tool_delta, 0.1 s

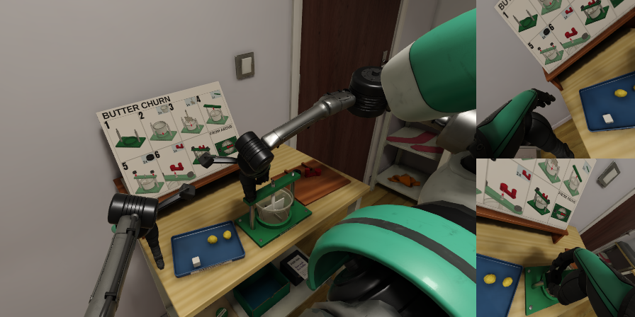R -4 455 553, -1 100 0, 1 0 100, 21, tips 13 33 123, 26 68 125, 5 72 125, -10 42 56, -22 42 51. L -240 476 412, 0 100 0, 60 0 -80, 96, tips 15 12 123, 21 -106 124, 4 -106 125, -13 -107 122, -28 -104 102. Base. Camera 601, -4 52 85, 100 8 0

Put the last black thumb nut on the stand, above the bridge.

R500501499500500527485t512537480i496484494m500479492r500500500l500500500 L500500500
